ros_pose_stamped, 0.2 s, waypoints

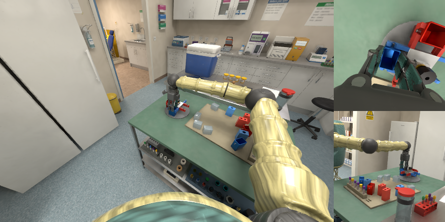R 819 -205 88, -1 0 -100, 69 -72 0, 39. Base. Head -12 40. Camera 133 -17 639, 75 -15 -64, -20 -98 0
pose: {position: {x: 0.8193, y: -0.2049, z: 0.0881}, orientation: {x: -0.927, y: -0.375, z: 0.004, w: 0.000}}
gripper: {position: 0.0394}
base: {forward: 0.0000, left: 0.0000, turn_left: 0.000}
head: {pan: -0.201, tilt: 0.694}

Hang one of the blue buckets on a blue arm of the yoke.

pose: {position: {x: 0.8194, y: -0.2052, z: 0.0860}, orientation: {x: -0.927, y: -0.374, z: 0.006, w: -0.002}}
gripper: {position: 0.0306}
base: {forward: -0.0002, left: 0.0000, turn_left: 0.000}
head: {pan: -0.199, tilt: 0.694}
